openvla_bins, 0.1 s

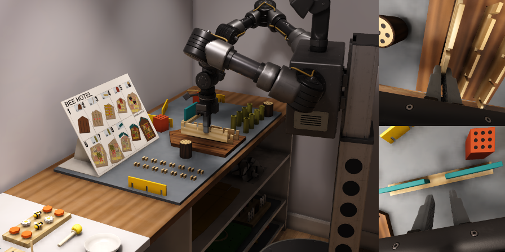R 87 -163 2600, -30 82 49, 47 -32 82, 26. L 70 13 2254, 0 93 36, 47 -32 82, 5. Base. Camera 1681, 0 -93 -36

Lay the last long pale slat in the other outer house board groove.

128 128 128 128 128 128 60 128 133 130 128 128 128 0 128 128 128
